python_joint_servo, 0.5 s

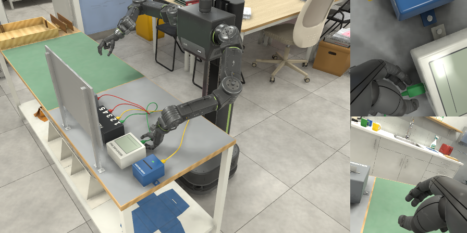R joints 68 87 -73 136 36 -59 96, 482 -300 183, 36 25 -90, 87 -42 24, 27, tips 13 33 104, 18 73 105, 3 73 106, -9 32 49, -18 32 45. L joints 56 45 -53 62 91 -69 116, 638 281 47, 39 -85 -36, 8 -36 93, 27, tips 13 -33 104, 18 -73 105, 3 -73 105, -8 -32 49, -18 -32 46. Torso joints 676. Base. Camera 1152 1149 912, -50 -63 -60, -79 62 1
right.servo_j([1.195, 1.518, -1.271, 2.377, 0.635, -1.029, 1.669])
right.gripper.move(0.027)
right.move_thumb(0.013, 0.033, 0.104)
right.move_index(0.018, 0.073, 0.105)
right.move_middle(0.003, 0.073, 0.106)
right.move_ring(-0.009, 0.032, 0.049)
right.move_little(-0.018, 0.032, 0.045)
left.servo_j([0.983, 0.791, -0.932, 1.084, 1.582, -1.207, 2.026])
left.gripper.move(0.027)
left.move_thumb(0.013, -0.033, 0.104)
left.move_index(0.018, -0.073, 0.105)
left.move_middle(0.003, -0.073, 0.105)
left.move_ring(-0.008, -0.032, 0.049)
left.move_little(-0.018, -0.032, 0.046)
torso.move(0.676)
base.move(0.000, 0.000, 0.000)

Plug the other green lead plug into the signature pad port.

right.move_thumb(0.013, 0.034, 0.104)
right.move_index(0.018, 0.073, 0.106)
right.move_ring(-0.008, 0.032, 0.049)
right.move_little(-0.017, 0.032, 0.045)
left.servo_j([0.984, 0.790, -0.932, 1.083, 1.582, -1.207, 2.026])
left.gripper.move(0.004)
left.move_thumb(0.016, -0.045, 0.099)
left.move_index(0.018, -0.060, 0.106)
left.move_middle(0.003, -0.061, 0.107)
left.move_ring(-0.009, -0.032, 0.050)
left.move_little(-0.017, -0.032, 0.046)
